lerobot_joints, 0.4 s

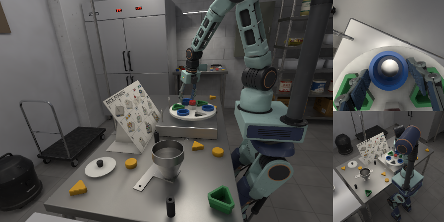R joints -39 17 -69 134 23 26 4, 371 -193 153, 17 -21 -96, -78 -63 0, 71. Torso joints 397. Base. Camera 257 839 502, 22 -90 -38, -98 -21 -6
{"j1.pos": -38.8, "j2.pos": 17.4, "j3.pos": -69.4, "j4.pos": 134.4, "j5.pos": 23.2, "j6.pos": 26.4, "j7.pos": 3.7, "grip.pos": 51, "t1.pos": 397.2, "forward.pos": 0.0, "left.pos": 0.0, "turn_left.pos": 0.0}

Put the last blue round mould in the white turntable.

{"j1.pos": -34.5, "j2.pos": 18.4, "j3.pos": -64.9, "j4.pos": 135.1, "j5.pos": 26.1, "j6.pos": 24.3, "j7.pos": 1.2, "grip.pos": 44, "t1.pos": 397.2, "forward.pos": -0.1, "left.pos": -0.2, "turn_left.pos": 0.0}
